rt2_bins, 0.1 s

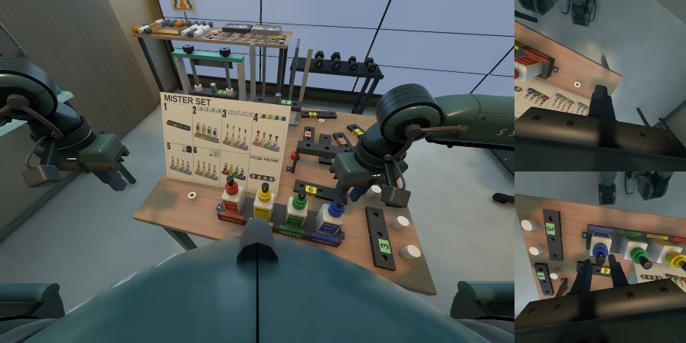R 321 -200 203, 0 0 -100, -12 99 0, 30. L 334 303 232, 1 0 -100, -1 100 0, 0. Base. Head 0 50. Camera 106 0 547, 64 0 -77, 0 -100 0

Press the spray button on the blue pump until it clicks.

0 128 128 128 128 128 128 184 128 128 128 128 128 128 255 128 128 128 128 128
